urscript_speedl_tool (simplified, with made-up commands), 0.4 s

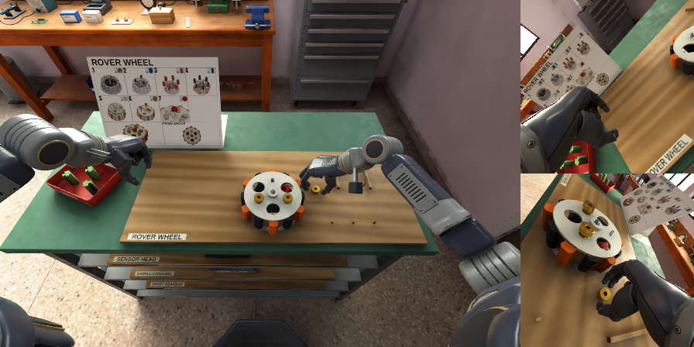R 169 605 413, -1 100 0, -90 -1 43, 36, tips 15 21 124, 24 72 125, 6 72 125, -10 40 65, -21 39 59. L -294 465 366, 0 100 0, -26 0 -96, 23, tips 15 -20 125, 15 -73 126, 7 -44 74, -10 -40 66, -21 -39 60. Base. Head 0 52. Camera 639, 0 79 61, 100 0 0

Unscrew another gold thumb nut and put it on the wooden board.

right: speedl(in_tool([0.004, 0.003, -0.130, 0.00, 0.00, 0.02]), a=5)
right: rq_move(160)
right: set_thumb([0.000, 0.000, 0.000])
right: set_index([0.000, 0.000, 0.000])
right: set_middle([0.000, 0.000, 0.000])
right: set_ring([0.000, 0.001, 0.003])
right: set_little([0.000, 0.000, 0.000])
left: speedl(in_tool([0.000, 0.000, 0.000, 0.00, 0.00, 0.00]), a=5)
left: rq_move(193)
left: set_thumb([0.000, 0.000, 0.000])
left: set_index([0.000, 0.000, 0.000])
left: set_middle([0.000, 0.000, 0.000])
left: set_ring([0.000, 0.000, 0.000])
left: set_little([0.000, 0.000, 0.000])
set_base([0.000, 0.000, 0.000])
set_head([0.00, 0.00])
